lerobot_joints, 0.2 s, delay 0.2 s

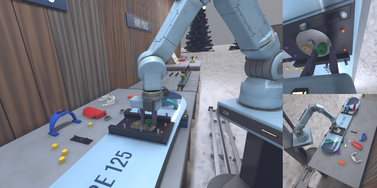R joints -5 40 -6 106 -4 39 -63, 567 4 79, 2 -1 -100, -75 66 -2, 32. Torso joints 568. Base. Camera 715 425 325, -25 -92 -30, -96 28 -7
{"j1.pos": -4.8, "j2.pos": 39.8, "j3.pos": -5.9, "j4.pos": 106.1, "j5.pos": -4.3, "j6.pos": 38.6, "j7.pos": -62.9, "grip.pos": 44, "t1.pos": 568.0, "forward.pos": 0.0, "left.pos": 0.0, "turn_left.pos": 0.0}

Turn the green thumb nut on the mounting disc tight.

{"j1.pos": -3.9, "j2.pos": 40.0, "j3.pos": -5.6, "j4.pos": 105.4, "j5.pos": -4.3, "j6.pos": 39.5, "j7.pos": -63.8, "grip.pos": 0, "t1.pos": 568.0, "forward.pos": -0.1, "left.pos": -0.1, "turn_left.pos": 0.0}
